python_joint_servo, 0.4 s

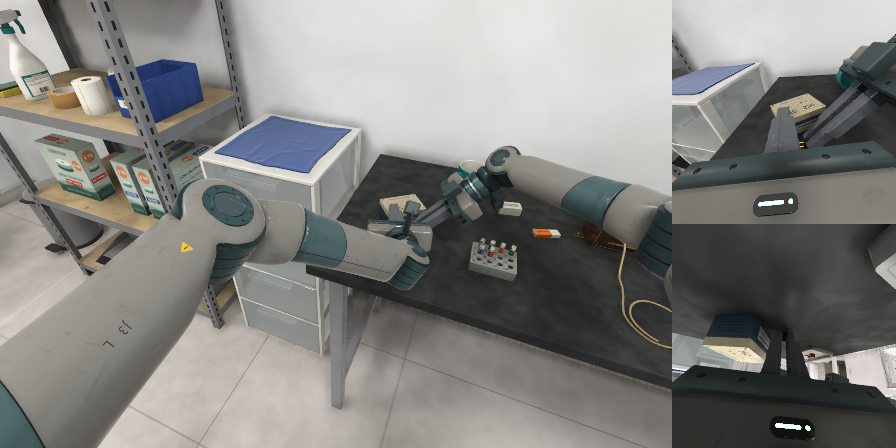R joints 75 50 -84 62 128 -65 -80, 731 -331 20, 15 68 -71, -98 21 -1, 9. L joints 88 -20 -125 67 -166 64 119, 762 -290 70, 93 -27 -25, -28 -96 0, 0. Torso joints 630. Camera 135 -18 567, 76 -15 -63, -20 -98 0
right.servo_j([1.301, 0.868, -1.474, 1.082, 2.242, -1.142, -1.392])
right.gripper.move(0.009)
left.servo_j([1.528, -0.357, -2.188, 1.165, -2.902, 1.110, 2.082])
left.gripper.move(0.000)
torso.move(0.630)

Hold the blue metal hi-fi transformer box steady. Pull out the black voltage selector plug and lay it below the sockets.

right.servo_j([1.298, 0.864, -1.472, 1.071, 2.245, -1.146, -1.400])
right.gripper.move(0.024)
left.servo_j([1.518, -0.358, -2.187, 1.150, -2.868, 1.076, 2.057])
torso.move(0.629)
